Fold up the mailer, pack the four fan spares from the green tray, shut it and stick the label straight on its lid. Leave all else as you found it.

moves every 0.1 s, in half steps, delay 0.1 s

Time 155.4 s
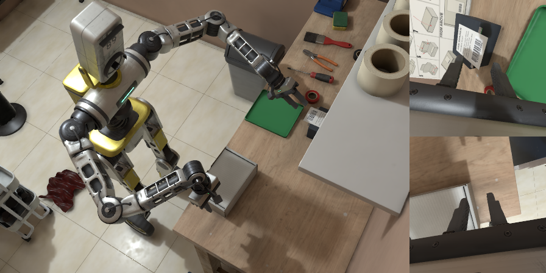C559 R477852388520597486442500418032e399815373 L567860495567562459447579533049e483813570

L511510495e507498489
L524520489
L531524482
L531526482
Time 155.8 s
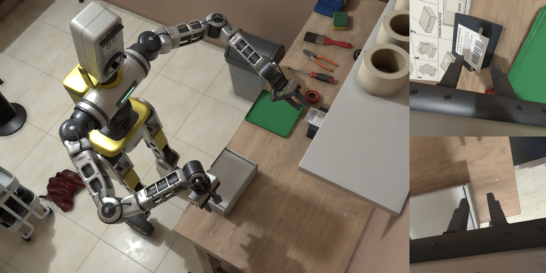C559 R477852388520597486442500418032e399815373 L571863493567562459447579533049e484813567

L528524485
L526520487500500500487
L517502492
L509486495500500498480
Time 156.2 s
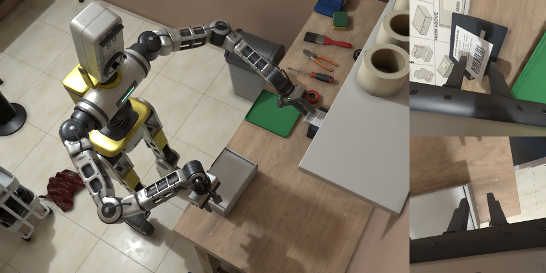C559 R477852388520597486442500418032e399815373 L577868489567562459447578533036e487816559

L502488498
L500498500500500500482
L500500500
L500498500
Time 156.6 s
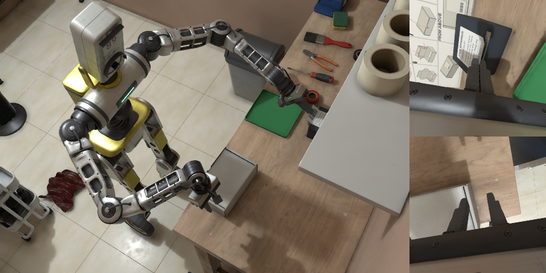C559 R477852388520597486442500418032e399815373 L578866489567562459448579533000e488816559

L502484500
L502468498
L504454499
L502446496
